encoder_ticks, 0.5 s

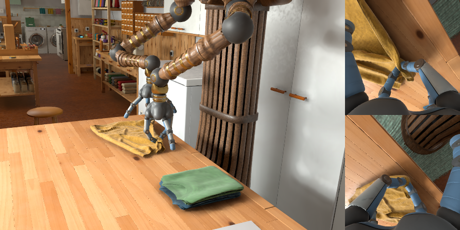R joints 44 58 -118 131 48 -93 10, 373 -54 907, 0 0 -100, 10 99 0, 0, tips 0 1 171, 140 0 161, 0 20 177, -140 0 161. L joints 52 86 -128 121 64 -60 72, 498 240 892, 0 0 -100, -100 10 0, 1, tips 0 4 174, 140 0 160, 1 -17 175, -138 0 161. Torso joints 474. Base. Camera 1242 1494 1440, -52 -80 -28, -84 54 3
2546,2702,705,3541,2591,985,2167,0,0,1,171,140,0,161,0,20,177,-140,0,161,2637,3032,587,3424,2780,1362,2866,1,0,4,174,140,0,160,1,-17,175,-138,0,161,474,0,0,2048

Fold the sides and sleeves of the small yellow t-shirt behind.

2547,2692,681,3540,2571,991,2177,0,0,10,164,140,0,161,0,8,171,-140,0,161,2642,3026,580,3430,2767,1361,2873,0,0,-10,165,139,0,161,0,-5,169,-140,0,160,474,0,0,2048
